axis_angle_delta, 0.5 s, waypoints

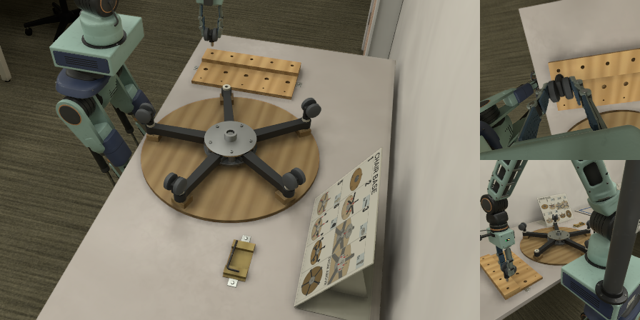R 326 271 125, 0 0 -100, 99 12 0, 47. Base. Camera 844 -1361 1116, -17 69 -70, 97 25 1

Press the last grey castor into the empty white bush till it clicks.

position: 2.5 -4.7 4.1; rotation: -0.01 0.00 1.00 38.0; gripper: 3.0
base: 0.0 0.0 0.0
